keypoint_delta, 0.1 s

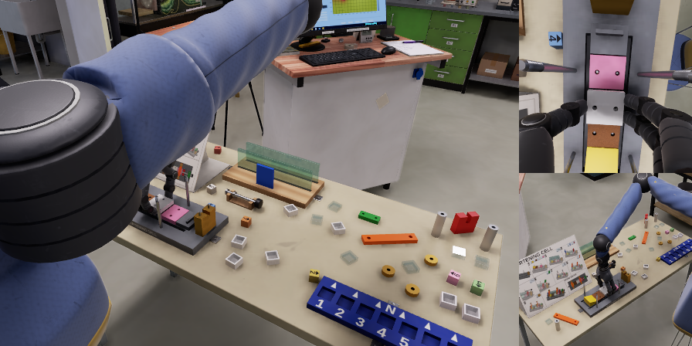R -277 670 913, 7 100 -3, -52 1 -85, 54, tips 0 -39 176, 15 38 177, -15 38 178. Base. Camera 727, 1 53 85, 100 -2 0

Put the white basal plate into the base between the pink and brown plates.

R499505501495499485510499511t500513498i500490498m500490498 B500500500
